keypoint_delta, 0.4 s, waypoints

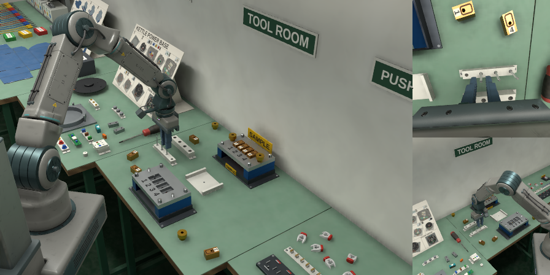R -142 881 1356, -1 100 0, -55 0 84, 18. Base. Camera 943, 0 53 85, 100 0 0

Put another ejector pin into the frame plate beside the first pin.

R500502500490499515509499486 B500500500
